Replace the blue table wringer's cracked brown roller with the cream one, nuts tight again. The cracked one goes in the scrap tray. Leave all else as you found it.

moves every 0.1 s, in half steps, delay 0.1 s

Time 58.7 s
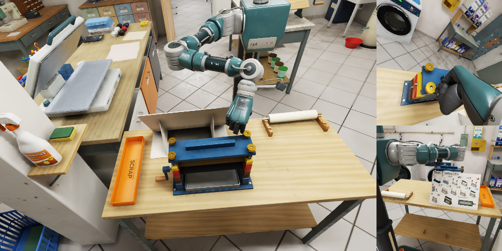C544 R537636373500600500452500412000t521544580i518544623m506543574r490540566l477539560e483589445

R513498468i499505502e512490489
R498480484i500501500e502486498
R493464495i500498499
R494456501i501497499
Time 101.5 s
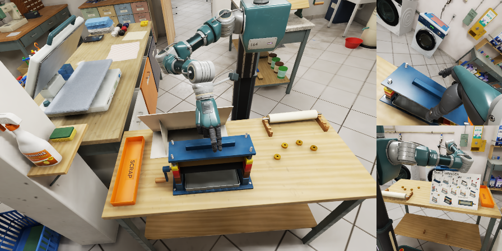C544 R512628365508600498503498400096t515488623i524604625m506606626r490540566l478539559e471601462

R500514502500500502500
hold
hold
hold
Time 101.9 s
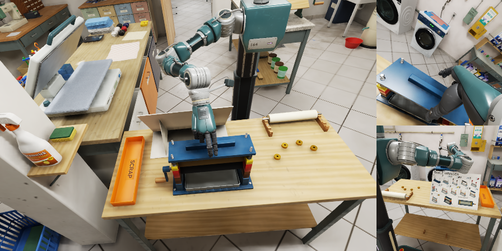C544 R509632363507600498503498400096t515488623i524604625m506606626r490540566l478539559e471602462

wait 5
Ri499502499r500499502l501500501
Ri498502499m499500499r500497515l501498509
Ri498502499r498516544l500503531
Ri498503499m498500500r497554552l496531546
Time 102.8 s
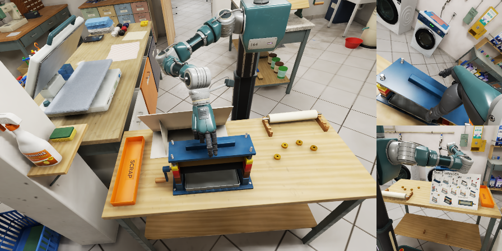C544 R509632363507600498503498400096t515488623i522603625m506606625r490537578l479537566e471602462

Ri499503499r498567534l491561533
Rr500541509l494556510
Rr500518498
Rr500508498l500512494
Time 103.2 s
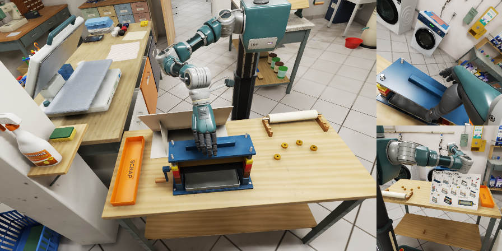C544 R509632363507600498503498400096t515488623i521605624m504606625r488600623l472597606e471602462

Rr500506499
hold
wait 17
R502518502
R500538502
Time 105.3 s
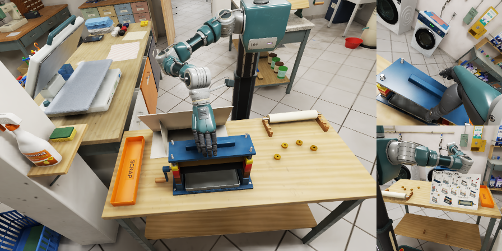C544 R509632363507600498503498400096t515488623i521606624m504606625r488607621l472603603e471602462

R500552502
R500548500
R502538502
R503526503
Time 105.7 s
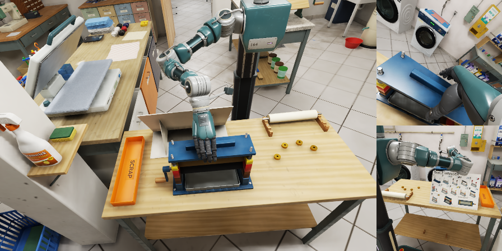C544 R508641363507600499503498400096t515488623i521606624m504606625r488607621l472603603e471606463

R503512503
hold
hold
Rt500508502m500497500r500497500l500497502
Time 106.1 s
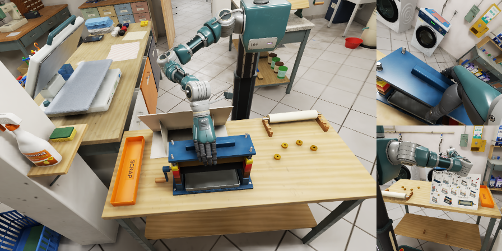C544 R508644363507600498503498400096t515488623i521606624m504606625r488607621l472603603e471607464

Rt500510502m500492500r500491500l500493504
Rt500509501m500488500r500488500l500492504
Rt500502500m500501500r500497500l500501500
Rt500519502i500488503m500499500l500501500
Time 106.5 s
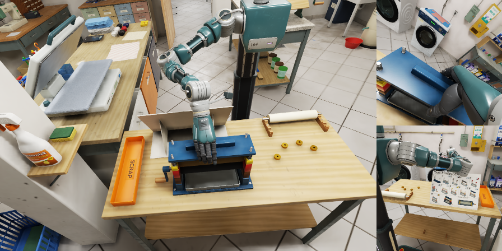C544 R508644363507600498503498400092t515495624i521606624m504597625r488597621l472598606e471607464

Rt501539500i499478505m500494501
Rt503553494i499472504m500487500r500495501l500497501
R502498500i499472504m500490500r500492501l500497501
R502496500t503551491i499467504m500487499l500498501
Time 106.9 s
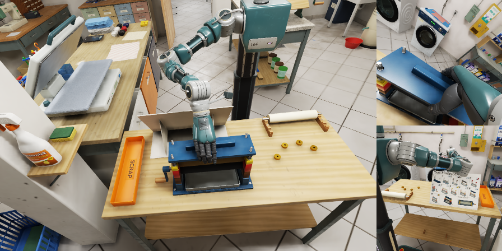C544 R508644363507600498503498400085t515501625i521604625m504596626r488599622l472600605e471607464

R502484500i499469503m500488499l500501500
R502470500
R502454502l500497501
R504444501
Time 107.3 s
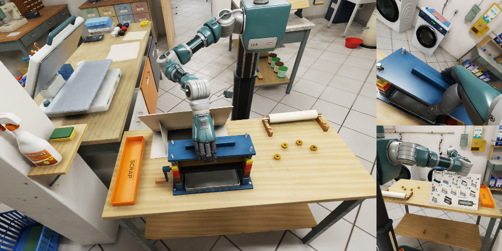C544 R508642363507600499504499400083t515500625i521601625m504595625r487598622l472600604e471606464

R502438502t503552490i499472503r501492501l500499500e498476492
R504434501l500502499e498474492
R515432505l500497502
R536440512500498500500
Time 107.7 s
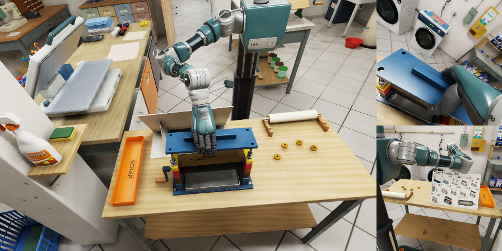C544 R508633363507600498503498400083t515500624i521601625m504595625r488597622l472600604e471602463

R567460524500496500500t502551491r500493501l500501500
R594480534500496500500t502549492i500473503l500498501
R609494539500496500500t501548493i500474504m501490500
R611496538500496500500
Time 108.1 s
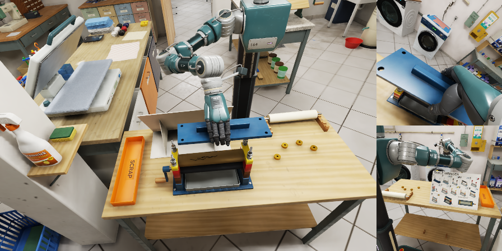C544 R522625368507600499506498400083t515500624i521601625m504595625r487597622l472600605e473601459

R609496537500496500500t501547494r501494500
R609496537500496500500t501550492i499470504e531506464
R609496539500494500500t502552491i499469504m500489500e534504461
R609494539r500493501e538508461
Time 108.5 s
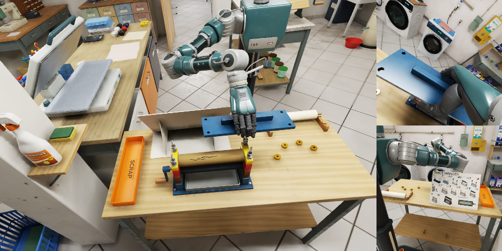C544 R541625374507600499508498400084t515500624i521603625m504595626r488597622l472600605e478603453

R609494539500494500500r501492501e548510456
R609496537m501488499e551508456
R607502537500494500500e558510456
R603508536e559514460
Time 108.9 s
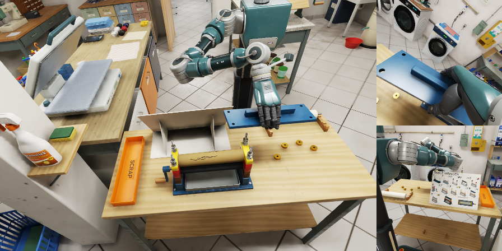C544 R566625382507600499511498401084t515500624i521602625m504595626r488597622l472600605e488604444

R598520533500496500500e560516464
R591530533500496500500
R585542530500494500500
R580552529
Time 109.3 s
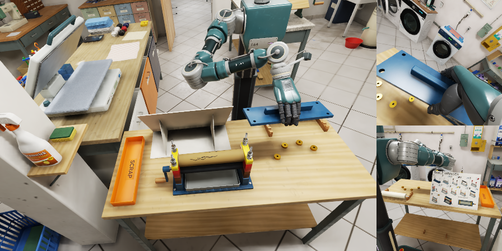C544 R585631388507600499515498401084t515500624i521602625m504595626r488597622l472600605e500608436

R576566526500496498500
R570574527500496498500t501553490i499471503
R563584525500494500500e540542503
R556588522500494500500e536542506
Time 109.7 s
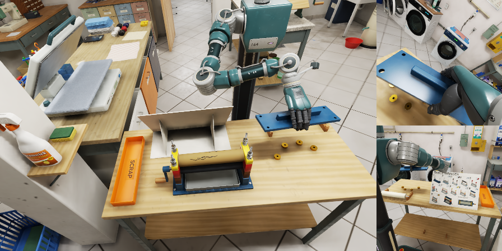C544 R598643393508600499517498401084t515500624i521602625m504595626r488597622l472600605e511616435

R549592518e531544511
R542594515500496500500e528546516
R534596513e525544519
R527600512e521544522
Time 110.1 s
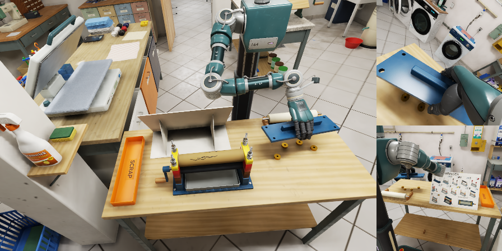C544 R609665396507600500521499402083t515500624i521600625m504595626r488597622l472600605e518625437

R521600510e518542525
R514596507e515538523
R507580505e511530520
R503558503e505522515
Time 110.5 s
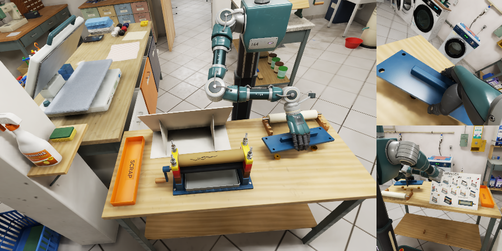C544 R612685397507600500521499402083t515500624i521600625m504595626r488597622l472600605e522634441

R500528502e502510508
Re500502502
Rt500553490i499474503m501488499
R500494500498500500500
hold
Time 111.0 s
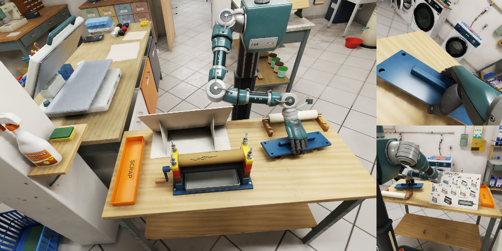C544 R612692398507600500521499402083t515500624i521600625m504595626r488597622l472600605e523637444

hold
R501510504503498493500
R501524504505498487500
R499532504504498489500
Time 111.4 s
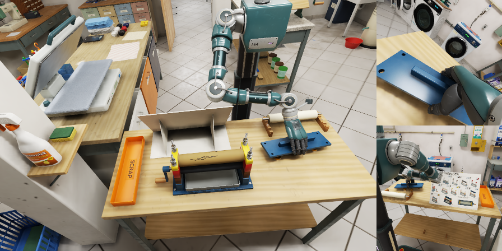C544 R612691397508600500521498402083t514500624i521600625m504595626r488597622l472600605e522637444

R503522503
R503510503
hold
hold
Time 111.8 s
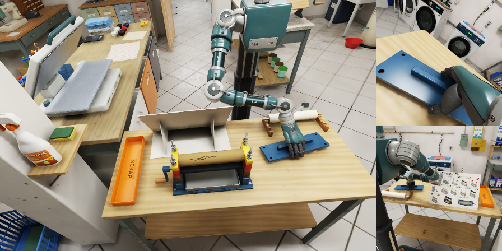C544 R612697398514599502522499402083t514500624i521600625m504595626r488597622l472600605e521639446

hold
hold
hold
Rt503553490i500475503r500492501l499498501
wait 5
Rt502551491i499476503
hold
hold
Rt502550492i499477504m501489500r501493501
hold
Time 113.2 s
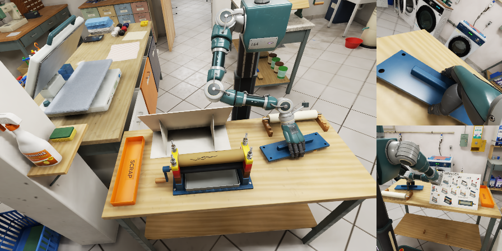C544 R612697398513599502522499403083t514500624i521601625m504595626r487597622l472600605e521639446

Rt502552491i499474504
hold
R502498500
R502500500t501533498i500484503m501493499r500496500
Rt500506501i500498501m500499500r500499500l500499500
Rt500499500i500501500m500501500r500501500l500501500
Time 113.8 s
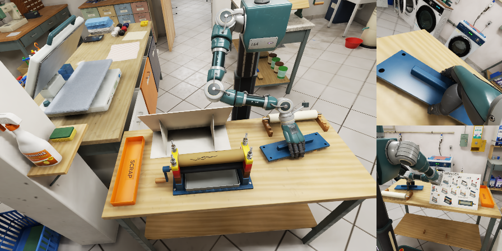C544 R612697398514599502522499402085t515500624i521603625m504595626r487597622l472600605e521639446

Rt499499500i500501499m500502500r500502500l500502499
Rt499500500i500501500m500502500r500503500l499503498
Rt499500500m500503500r500503500l500503499
Rt500493499m500507500r500507500l500504497
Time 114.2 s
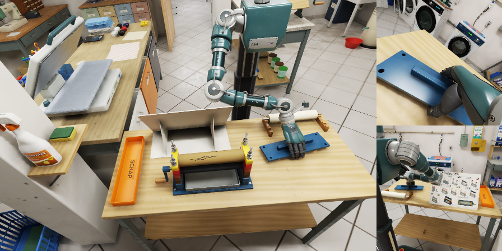C544 R612697398514599502522499402091t515496624i521605624m504598626r487600622l472600604e521639446

Rt500490498m500507499l500504498
Rt500493499m500505499
Rm500503499l500500501
Rt501501501l500499500
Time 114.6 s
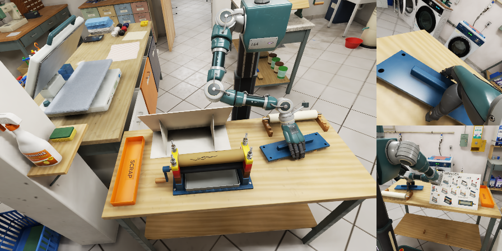C544 R612697398514599502522499402096t514487622i521606624m504605625r487606622l472605602e521639446

hold
R500492502
R500474502
R502454502e493480485
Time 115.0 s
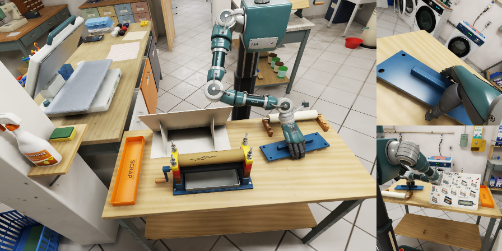C544 R612696398514599502522499402096t515488623i521606624m504606625r487606622l473601604e521639446

R502444502500500500500e492476481
R502450502
R500470502
hold
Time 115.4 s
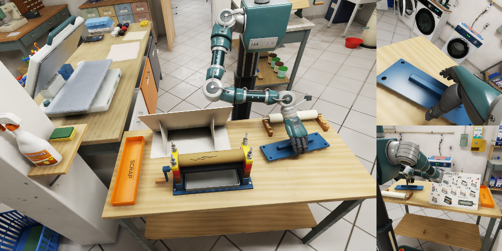C544 R612686398514599502522499402096t515488623i521606624m504606625r487606622l473601604e519636444

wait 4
R502500502
R502500500
hold
R502500502
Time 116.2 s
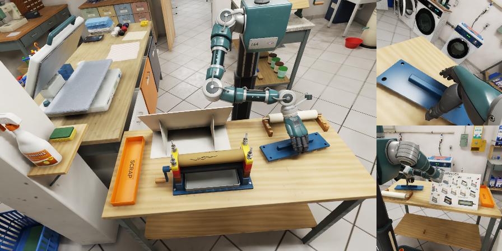C544 R612686398514599502522499402096t515488623i521606624m504606625r487606622l473601604e519635443

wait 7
Ri501500500m501500500r500482501l499500500
Ri502500500m502500500r501449487l502469504
Ri502500500m502500500r502440462l506443487
Ri502500500r503459447l506445459
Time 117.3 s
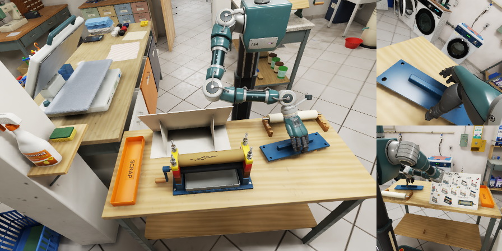C544 R612686398514599502522499402096t516488623i522606624m505606625r487580621l473591608e519635443

Rr501486461l502474455
Rl501497472
Rr500500496l501501493
Rr501500498l501500498
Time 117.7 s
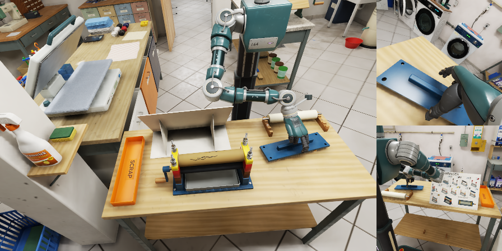C544 R612686398514599502522499402096t516488623i524606624m506606625r490540568l478539563e519635443

Rl500500498
Rl500500498
hold
Rt499503501i500498501m501499501l500500499
R500486502t499510501i500490501m501493500
R498466500t500515501i500485501m500488500
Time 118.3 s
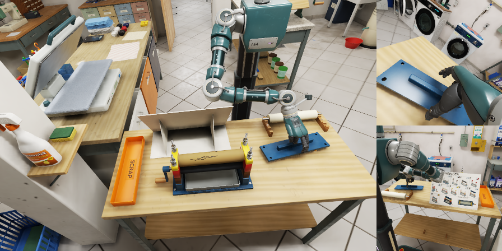C544 R612686398514599502522499402096t515489623i524605624m506606625r491540566l479539560e519635443

R489442496500504500500t500512500i500488500m500489500
R474426492500508502500t500510500i500490500m500488500e480466482
R449418483499516504500t500512500i500488500m500488500e467460483
R424420472499524506500t500514500i500489500m500488500e457458489
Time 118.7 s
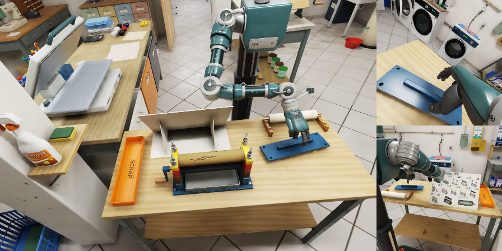C544 R608674396513599501519499402067t515506625i524587626m506590625r491540566l478539560e517631441

R410426467499528506500t500512500i500489500m500488500e452462495
R404426464499530506500t500509500i500495500m500488500e451460499
R404428466499530506500t500502500i500494500m500495500e453460500
R404426466499530506500t500502500m500496500e455460502
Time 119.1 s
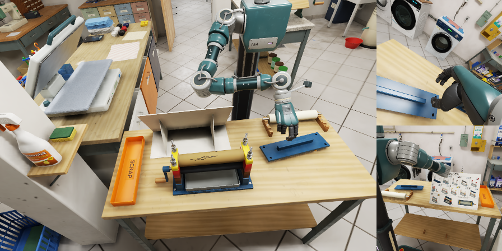C544 R589659389510600498499498400039t515521625i524575626m506574625r491540566l478539560e507623440

R404428466500528508500t501510498i499493499m500495499r500501499l501501499e457458501
R404428464500530508500t500501500i500499500m500498500r500501500l501500500e459456501
R404428464499530506500i500501500e462454503
R404428464499530506500
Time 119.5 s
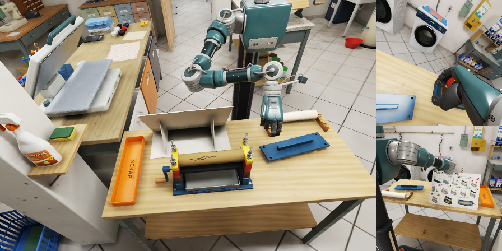C544 R569644382505600497478498402031t515525624i523570625m506571625r491540566l479539559e498615440

R404428464500530508500
R406430466500530508500
R422454473499524506500
R442490480499518504500
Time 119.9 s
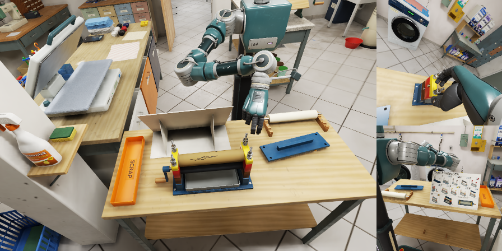C544 R549630375500600496459496409035t515522625i524571625m506571625r491541566l479539560e492607441

R467520489499510504500
R485534495
R498530500
hold
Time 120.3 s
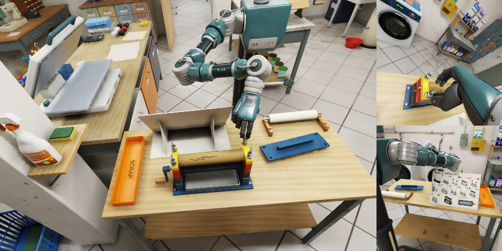C544 R543634372498600496454495412035t515522625i524571625m506571625r491541566l479539560e490606443

hold
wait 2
R502502502
R502518502e495502505
R503536503500502500500
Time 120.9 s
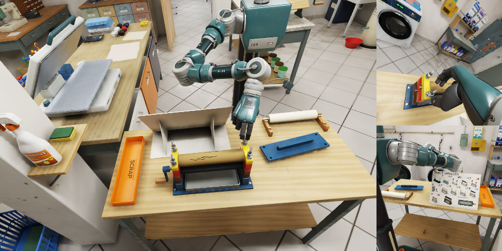C544 R543635372497600496454495412035t515522625i524571625m506571625r491541566l479539560e490608444

R503546503
R503546503
R502536502
R502526502t500504500i500497500m500497500
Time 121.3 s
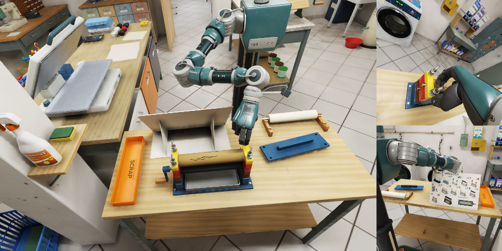C544 R543643372497600496453495412035t515522625i524571625m506571625r491541566l479539560e490610445

R502512502t500506500i500495500m500495500
R503504503i500495500m500495500
Rt500505500i500495500m500495500
Rt500505500i500495500m500495500
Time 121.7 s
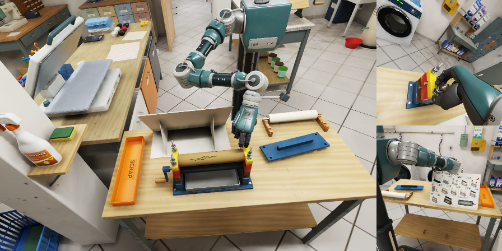C544 R543647372497600496453495412025t515527625i524567625m506567625r491541566l479539560e490612446

Rt500505500i500495500m500495500
Rt500505500i500495500m500495500
Rt500505500i500495500m500495500
Rt500501500i500498500m500499500
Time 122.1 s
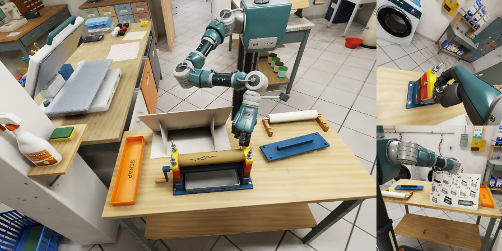C544 R543647373497600496453495412015t515532625i524562626m506562626r491541566l479539560e489612446

Rt500508497i499497499m500497498r499500499l500500499
Rt501515494i499494497m499494496r499500497l500500497
Rt502519493i499492497m499491496
Rr500500497l501500497
